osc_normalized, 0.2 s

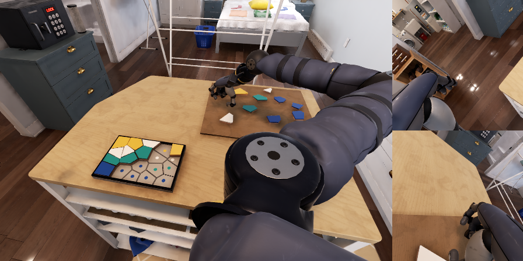R 293 -654 60, 0 1 -100, 96 -26 0, 31, tips 16 15 107, 16 79 108, 6 44 74, -10 40 66, -21 39 59. L 610 -9 233, 1 0 -100, -100 0 -1, 96, tips 15 12 123, 21 -106 124, 4 -106 125, -13 -107 122, -28 -104 102. Base. Head -61 44. Camera 89 -72 498, 35 -63 -70, -88 -48 0

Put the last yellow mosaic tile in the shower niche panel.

[-0.060, -0.332, 0.003, -0.008, 0.001, -0.215, 0.37, 0.000, 0.000, 0.000, 0.000, 0.000, 0.000, 0.000, 0.000, 0.000, 0.000, 0.000, 0.000, 0.000, 0.000, 0.000, 0.000, 0.000, 0.000, 0.000, 0.000, 0.000, -1.00, 0.000, 0.000, 0.000, 0.000, 0.000, 0.000, 0.000, 0.000, 0.000, 0.000, 0.000, 0.000, 0.000, 0.000, 0.000, 0.000, 0.000, 0.000, 0.000, 0.000]
